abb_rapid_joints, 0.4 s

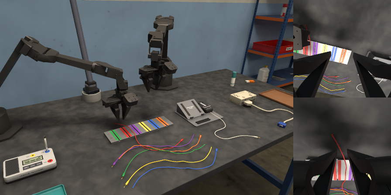R joints 60 38 69 -3 72 64, 330 -19 39, 6 1 -100, 6 100 1, 21. L joints 48 17 81 1 81 51, 355 135 152, -1 -3 -100, -5 100 -3, 46. Camera 1057 -474 539, -70 57 -42, 62 78 3
T_ROB_R: MoveAbsJ [60.1,37.9,68.6,-2.7,71.5,64.0], vmax, fine, tool0;
T_ROB_R: g_MoveTo 20.7;
T_ROB_L: MoveAbsJ [48.0,17.3,80.6,1.4,81.3,50.7], vmax, fine, tool0;
T_ROB_L: g_MoveTo 45.6;

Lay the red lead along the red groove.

T_ROB_R: MoveAbsJ [50.1,41.6,57.1,4.7,78.2,55.9], vmax, fine, tool0;
T_ROB_L: MoveAbsJ [58.1,19.1,88.5,-2.3,69.2,63.0], vmax, fine, tool0;
T_ROB_L: g_MoveTo 30.0;
